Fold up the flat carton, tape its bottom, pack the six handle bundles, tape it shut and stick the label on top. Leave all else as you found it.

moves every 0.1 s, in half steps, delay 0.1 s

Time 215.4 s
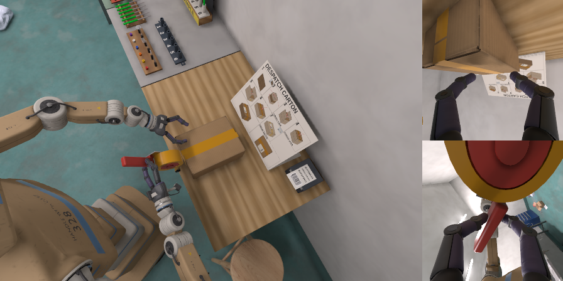C569 R446718308455500590456587478017t500485644i500518647e501697201 L478750353584555493507501600062t500540646i500461647e369689344

R552462410496496502500 L471480467502512508500
R571480412496496502500 L471478467503514507500
R583494418496498502500 L471480467503514507500
R590502423496498502500 L471482467502512508500
R594506424496498502500 L471480467502514508500
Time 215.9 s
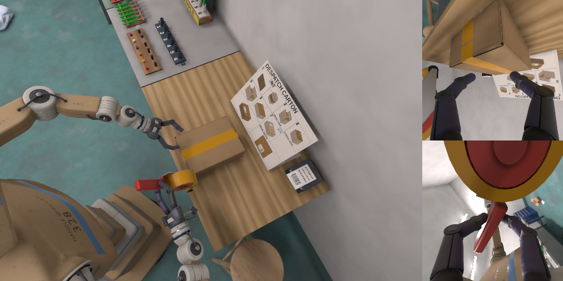C569 R463712285454503589454584473017t500485644i500518647e501677179 L471746345578560486518499598063t500540646i500461647e363683351

R592506424496498500500 L472480469502514508500
R589502422496498500500t500527487i500451462 L472480469502514508500
R588498420497498499500 L471480467502512508500
R584496417497498499500 L471480467501512506500
R583494413496498497500 L473480467502514508500
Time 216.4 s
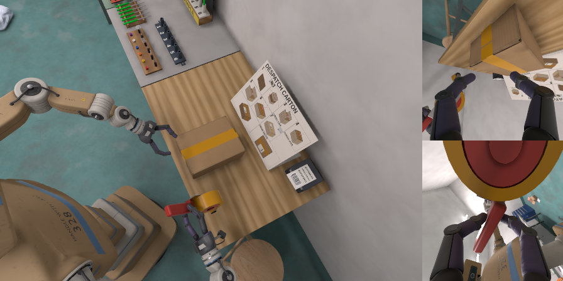C569 R488713265452505587453583469017t500483645i500517646e497665169 L464741336572566478529499596063t500540646i500461647e360677354

R582494416t500530484i500453464 L474480470502514508500
R578496422499500498500 L475482472501512506500
R559502443499500498500 L479486479502508504500e504478503
R534502464498500496500 L486490485502506504500e506482499
R512500483 L491492491
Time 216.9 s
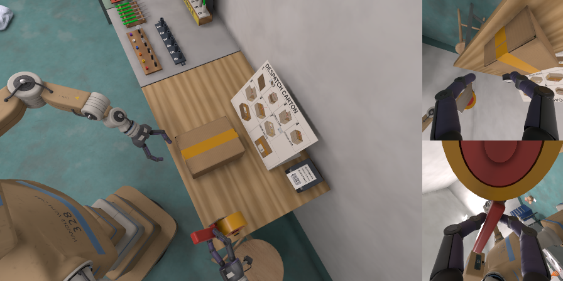C569 R507713247451508587454582467017t500483645i500516646e497667169 L458738329566570473538499592063t500540646i500461647e359672356

R500498496 L494496496
hold
hold
hold
hold
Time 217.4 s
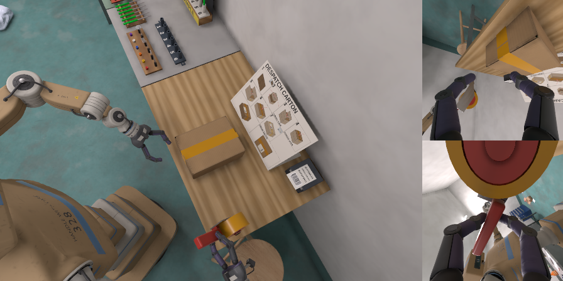C569 R509714245451508587454582466017t500483645i500516646e498670171 L458737328565571472539500592063t500540646i500461647e359671356

Ri500453465 L496496500
R494494501
L496496500
hold
hold
